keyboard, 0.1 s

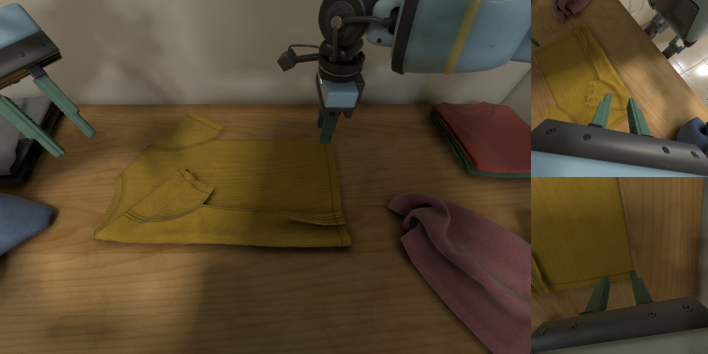R 117 337 384, 0 100 0, 1 0 100, 36. L -233 205 221, 46 84 -28, -68 13 -72, 28. Base. Head 0 52. Camera 396, 0 79 62, 100 0 0

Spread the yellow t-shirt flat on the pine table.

L> d6 f2 w10 i1 q1 j2
